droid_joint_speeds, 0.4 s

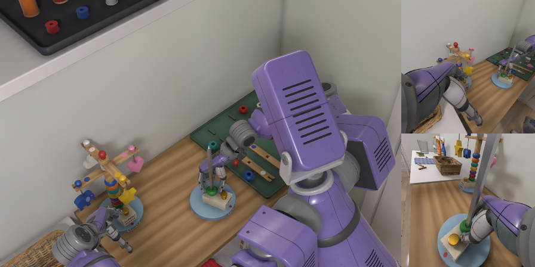R joints 86 52 -83 119 65 -44 42, 420 -34 65, -24 32 -92, 82 57 -2, 21, tips 15 22 125, 15 70 125, 6 45 63, -10 43 56. L joints 104 86 -68 98 127 -73 -9, 422 323 267, -25 -43 -87, -87 50 0, 96, tips 15 12 123, 21 -106 124, 4 -106 125, -13 -107 122. Torso joints 457. Base. Camera -219 680 1344, 47 -50 -72, -77 -63 -6

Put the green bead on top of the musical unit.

[0.00, 0.00, 0.00, 0.00, 0.00, 0.00, 0.00, 0.75, -0.002, -0.037, 0.006, -0.003, 0.034, 0.005, 0.000, 0.000, 0.000, 0.000, 0.000, 0.000, 0.00, 0.00, 0.00, 0.00, 0.00, 0.00, 0.00, 0.00, 0.000, 0.000, 0.000, 0.000, 0.000, 0.000, 0.000, 0.000, 0.000, 0.000, 0.000, 0.000, 0.000, 0.000, 0.000, 0.000]
